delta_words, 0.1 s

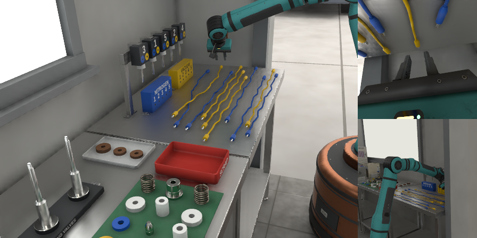R 181 480 1660, 15 78 61, -97 0 23, 31. Camera 1349, -2 44 90, 100 6 0

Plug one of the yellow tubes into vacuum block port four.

R down 4 away 7 tipaway 1 cw 1
